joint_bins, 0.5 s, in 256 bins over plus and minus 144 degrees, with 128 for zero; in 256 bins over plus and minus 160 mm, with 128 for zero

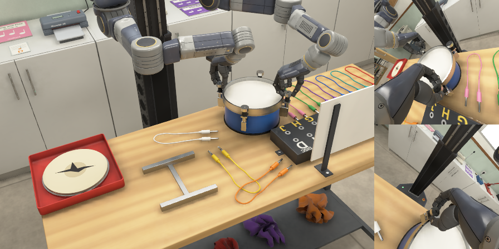R joints -1 88 -90 69 124 -99 -104, 351 58 135, 0 0 -100, -100 5 0, 24, tips 15 27 124, 24 67 125, 7 67 125, -10 40 66, -21 39 60. L joints 24 88 -88 36 117 -114 -128, 535 215 135, -1 -1 -100, 83 56 -1, 19, tips 16 -28 124, 24 -61 125, 6 -63 126, -10 -43 56, -22 -42 51. Torso joints 597. Base. Camera 1361 -614 866, -71 37 -60, 50 86 -6

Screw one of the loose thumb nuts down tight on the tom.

144 129 126 147 125 156 165 13 130 136 125 127 127 127 127 127 126 128 128 126 128 128 126 146 126 130 151 132 153 169 88 128 138 129 128 118 129 128 119 129 128 129 129 128 129 130 128 128 128 128
